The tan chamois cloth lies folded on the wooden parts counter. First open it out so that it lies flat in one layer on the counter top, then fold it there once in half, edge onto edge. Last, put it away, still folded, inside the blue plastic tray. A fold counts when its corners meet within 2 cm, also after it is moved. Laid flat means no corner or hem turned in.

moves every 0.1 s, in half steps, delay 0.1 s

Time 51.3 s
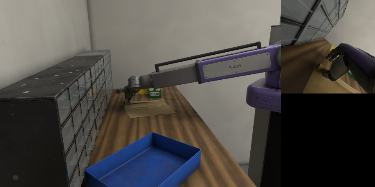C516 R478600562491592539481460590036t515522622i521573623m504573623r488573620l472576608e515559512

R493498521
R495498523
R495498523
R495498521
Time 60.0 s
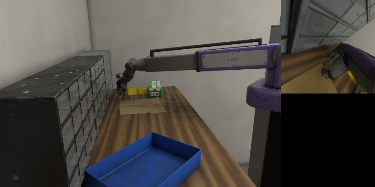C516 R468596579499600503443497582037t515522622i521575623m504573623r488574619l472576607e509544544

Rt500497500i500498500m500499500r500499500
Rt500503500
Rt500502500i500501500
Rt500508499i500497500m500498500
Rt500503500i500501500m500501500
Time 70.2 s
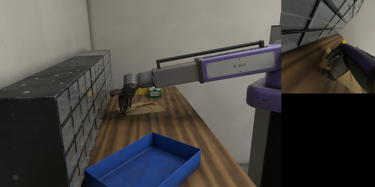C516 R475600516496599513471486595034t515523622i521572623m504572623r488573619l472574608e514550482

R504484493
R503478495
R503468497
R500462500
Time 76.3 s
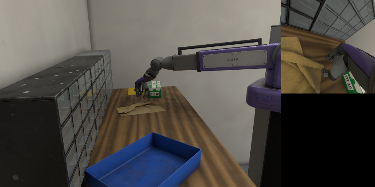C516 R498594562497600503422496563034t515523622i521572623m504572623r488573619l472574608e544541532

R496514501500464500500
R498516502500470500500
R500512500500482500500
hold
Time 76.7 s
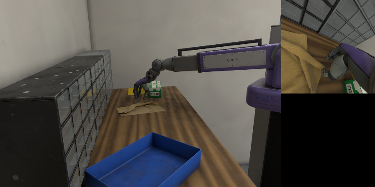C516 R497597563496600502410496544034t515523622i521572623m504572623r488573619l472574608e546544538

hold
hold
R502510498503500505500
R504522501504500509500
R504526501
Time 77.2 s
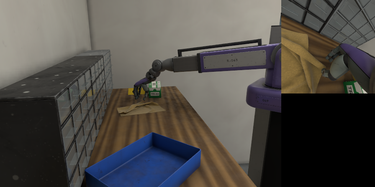C516 R497597563495600502409495542034t515523622i521572623m504572623r488573619l472574608e546545539

R502518500
R498510502
R494502501
R489498502
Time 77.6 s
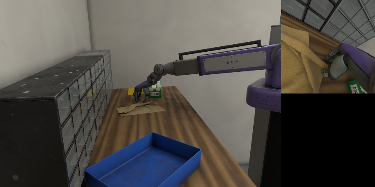C516 R497602563492600503410491542034t515523622i521572623m504572623r488573619l472574608e548550539

R489498504
R489498506
R491498504
R494498501
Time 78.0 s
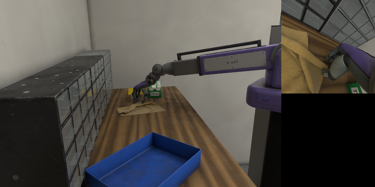C516 R495602564492600503410492542034t515523622i521572623m504572623r488573619l472574608e546550540

hold
hold
hold
R498500500497500493500t500503500i500499500m500496500r500497500l501498500
R498502500494500489500t500505500i500497500m500495500r500495500l501496500
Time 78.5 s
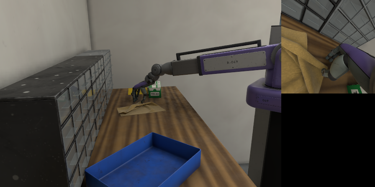C516 R494602564492600503410492542034t515523622i521572623m504572623r488573619l472574608e545550540

R498500500494500489500m500495500
Rt500504500i500497500m500495500r500495500l500496500
R502498498500500500500t500504500i500497500m500495500r500495500l500496500
R502500498i500497500m500495500r500495500l500495500
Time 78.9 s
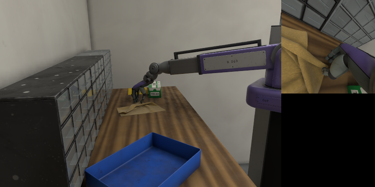C516 R494602564498600500409498542025t515527622i521569623m504567623r488568619l473570608e542548542

R502500498t500504500i500497500m500495500r500495500l500495500
R503500497t500504500i500497500m500495500r500495500l500495500
R503498497t500504500i500497500m500495500r500495500l500495500
Rt500504500i500497500m500495500r500495500l500495500
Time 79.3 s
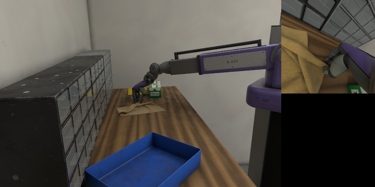C516 R494602564498600501409498542016t515532622i521565623m504560623r488561619l473564608e542549542

R502498498t500504500i500497500m500495500r500495500l500495500
R502498498502500502500t500504500i500496499m500495500r500495500l500494499
Rt500504500i500496499m500495500r500495500l500494499
R503500497t500504500m500495500r500495500
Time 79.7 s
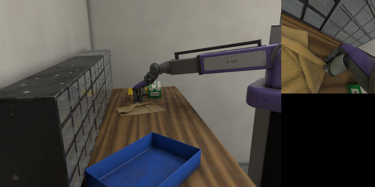C516 R494602564497600501409497542007t515536622i521561623m504554623r488555619l472558608e543549541

R503500497t500504500i499500500m500495500r500495500l500499500
R503498497502500502500t500504500i500501500m500496500r500495500
R502498498t500505500l500499500
Rt500505500l500496499
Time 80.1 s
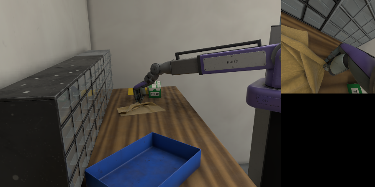C516 R495602564496600501409496542000t515540622i521560622m504550624r488549620l472554607e544549541

Rt500506500i500502501
Rt499506499i500506501l500497499
Rt500504498i500504500m501497498r500503500l500501500
Rt500508497i500499500m501495498r500502500
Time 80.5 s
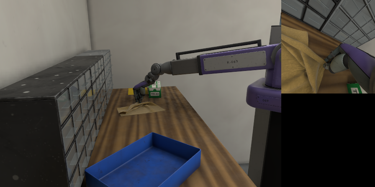C516 R495602564496600502409495542000t516542623i521562623m503550624r488547619l472550606e544549541

Rt500510495i500496499
Rt500509496
hold
hold
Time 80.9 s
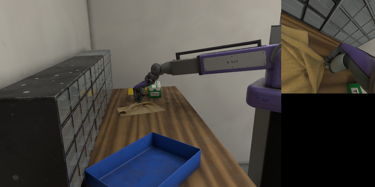C516 R495602564496600502409495542000t517545622i521561622m504550625r488549619l472552606e544549541

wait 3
R507486495
R514472491500502500500
R521460488501510496500
R523456487504522493500
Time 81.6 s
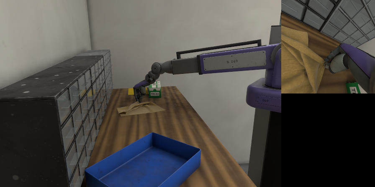C516 R495601564496600502410495542000t517546621i521561622m504550624r488549619l472552606e545547540

R524456483504530491500
R525458481504534491500
R527458481505536489500
R527460481505538489500
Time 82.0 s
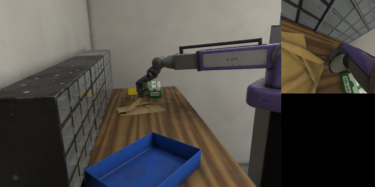C516 R500593561500600504417498555000t517546621i521561622m504550624r488549619l472552606e546539533

R529464480507538489500
R530466478507538487500
R533472472505538487500
R533476471505538487500
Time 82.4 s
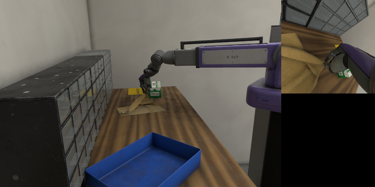C516 R506586558508599506433501574000t517546621i521561622m504550624r488549619l472552606e545533524

R534486467505538489500
R535492465505538489500
R533498460505538487500
R531504460505536487500
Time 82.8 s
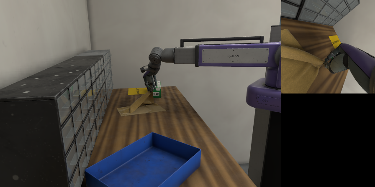C516 R512582552517598506454503589000t517546621i521561622m504550624r488549619l472552606e543530515

R529510461505536487500
R529514461505536489500
R527520463505538487500
R527524461503536488500
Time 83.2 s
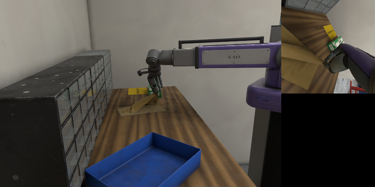C516 R519582545526597504478502597000t517547621i521561622m504550624r488549619l472552606e539532507

R525530462502532490500
R525536461502524492500
R525542462501514494500
R523542462
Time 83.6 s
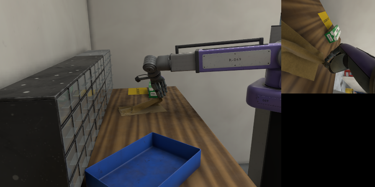C516 R524587537532595500501500600000t517547621i521562622m504550624r488549619l472552606e535538502

R522538466
R516528475
R509516486
hold
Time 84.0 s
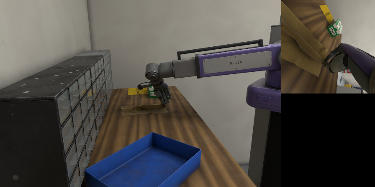C516 R529596530534594499505499600000t517547621i521562622m504550624r488549619l472552606e538544497

hold
hold
R503492495
R507486487
R508484481
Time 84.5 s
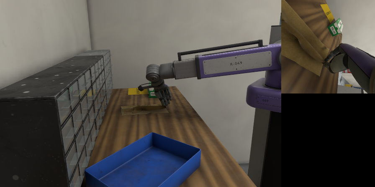C516 R529597529534594499505500600000t517547621i521562622m504550624r488549619l472552606e538544496

R511486480
R511494480
R511500478
R509508477
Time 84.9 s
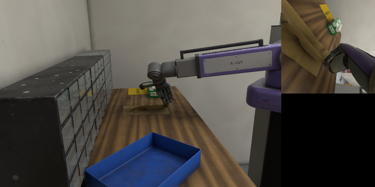C516 R531594526534594499505500600000t517547621i521562622m504550624r488549619l472552606e540542493

R509514479
R505518485
R505518489
hold
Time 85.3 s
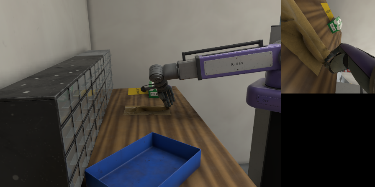C516 R532596522534594499505500600000t517547621i521562622m504550624r488549619l472552606e542544490

hold
R500500500
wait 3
R500506498
R500512498
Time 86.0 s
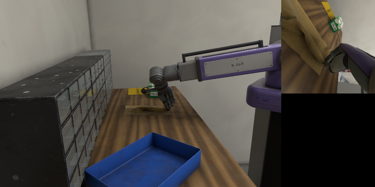C516 R533598521534594499505500600000t517547621i521562622m504550624r488549619l472552606e542546490

R500516498
R500514500
R500510500
hold
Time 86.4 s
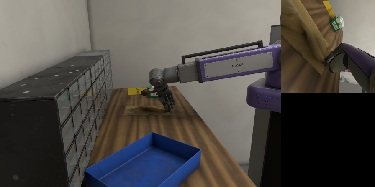C516 R533601521534594499505500600000t517547621i521562622m504550624r488549619l472552606e542548489

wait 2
Rt499503499i499500500m500498498r500502500l500502501
Rt498492501i500504501m500508500r499509501l499509502
Rt498479502i500509501m499518500r499523502l499517502
Rt498475501i500510500m500521499r500521500l500518501
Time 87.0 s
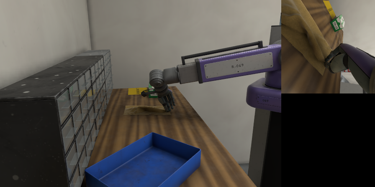C516 R533601521534594499505500600000t517547621i521563623m504550624r487552620l472555607e542548489

Rr501514499
Rm501509499r501506498l501508499
hold
hold
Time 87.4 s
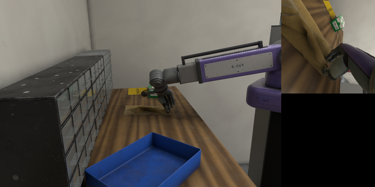C516 R533602521534594499505500600034t515523622i521572623m504571623r488572620l472573608e542548490

hold
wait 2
R501498496
R501498494
R500498492
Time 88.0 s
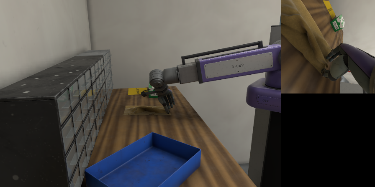C516 R533601521534594499505500600036t515522622i521573623m504573623r488574619l472575608e542548489

R500498492
R500498492
R502496492
R501492494
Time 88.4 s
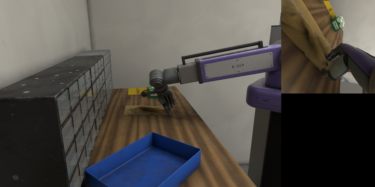C516 R532601520534594499505500600036t515522622i521573623m504573623r488574619l472575608e542548488

R501486496
R501482496
R500474498
R500466498
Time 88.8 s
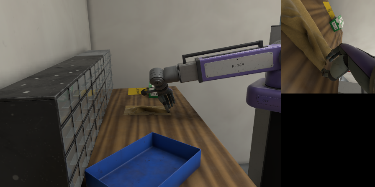C516 R533599519534594499505500600036t515522622i521573623m504573623r488574619l472575608e542547487

R500466508
R501474525
R500482539
R501486541
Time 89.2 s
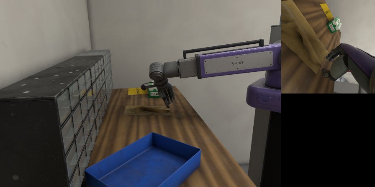C516 R533593520534594499505500600036t515522622i521573623m504573623r488574619l472575608e542542489

R502490529
R501494515
hold
hold
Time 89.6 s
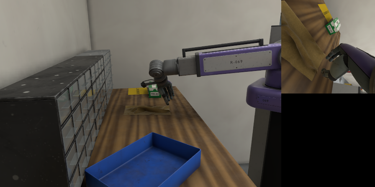C516 R533591526534594498505500600036t515522622i521573623m504573623r488574619l472575608e542540494

hold
R488498497497486503500t500496500i500504500m500504499r500504500l500504499
R479498495495470505500m500504499
R471496493494460509500m500503500
R471496492496460509500
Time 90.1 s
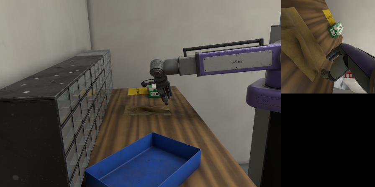C516 R530591526532595500493502600042t515519622i521576623m504576622r488577619l472578607e543540493

R471496492496460509500
R471496493494460509500
R470496495494460509500
R471498493494460509500
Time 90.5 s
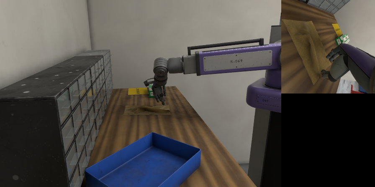C516 R524591525526596505466504594043t515518622i521577623m504577623r488577619l472579607e547538492

R471498493493460511500
R471498493493460511500
R472500496494462509500
R472500496496460509500
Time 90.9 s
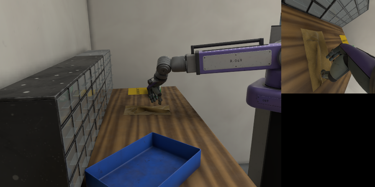C516 R518591524520598507445505583043t515518622i521577623m504577623r488577619l472579607e551537494

R472502496494460509500
R471502493493460511500
R471504493494460509500
R473504494494460509500
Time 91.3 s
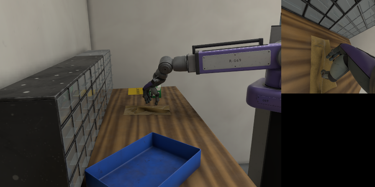C516 R512591523512599507424504565043t515518622i521577623m504577623r488577619l472579607e553537497

R472504496494462509500
R472504496493462511500
R470506495494460509500
R472506496494460509500
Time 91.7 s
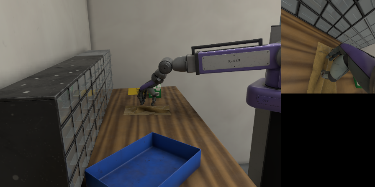C516 R505592522504600506408501540043t515518622i521577623m504577623r488577619l472579607e554539502

R472506496494460509500
R474508496494462509500
R474514496494468507500
R480516500497478505500
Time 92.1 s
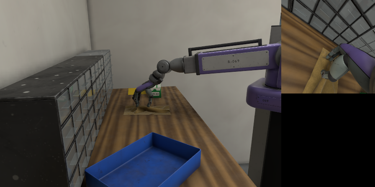C516 R500594521497600502401497515043t515518622i521577623m504577623r488577619l472579607e553541509

R488512499497488503500
hold
hold
hold
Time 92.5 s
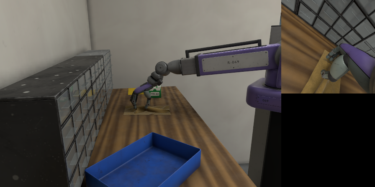C516 R497596521495600500400495507043t515518622i521577623m504577623r488577619l472579607e550544513

R498508500t500497500i500503500m500503500r500503500l500503499
R494518501500502498500t500495500i500505500m500505500r500505500l500505499
R491524502m500505500
R493524503
R496520501
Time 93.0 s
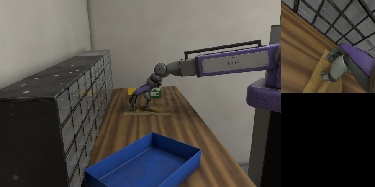C516 R496599522496600500400496508051t515515622i521581623m504581623r488581619l472583606e549546513

R498516500
hold
hold
hold
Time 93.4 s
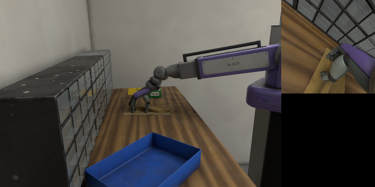C516 R496602522496600500400496508053t515514622i521581623m504582623r488582619l472583606e548548513

Rt501499501
hold
R498502500500498500500t501495501i500504501m500503500r500504500l500503499
R492502498500494498500t501490500i500507500m500507500r500507500l500506498
R490502498500492498500t501485500i500509500m500510500r500510500l500508497
R490502498t501481499i500510498m500511500r500511500l500508497
R493502496500494500500t500483498i500508498m500509500r500509500l500507497
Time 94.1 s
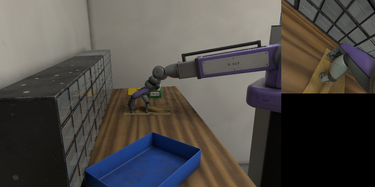C516 R495602522497600500400497506062t515510622i521587623m504586623r488587619l472587605e546548514

R493502496t500487498
R493500496500494500500r500502500
R494498499500494500500t500499500
R494498499t500505501i500499500r500499500l500503499
